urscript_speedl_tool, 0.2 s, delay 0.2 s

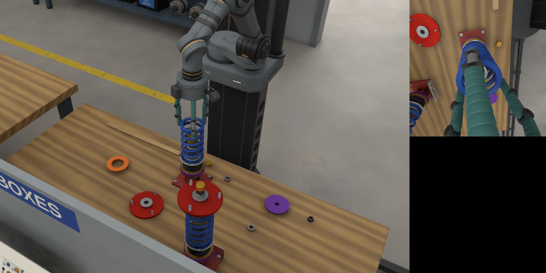R -22 887 1094, 0 100 -1, -10 1 100, 82. Base. Camera 1159, 2 65 76, 100 -2 0

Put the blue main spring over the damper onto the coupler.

speedl(in_tool([0.000, 0.000, 0.000, 0.00, 0.00, 0.00]), a=5)
rq_move(62)
set_base([0.000, 0.000, 0.00])
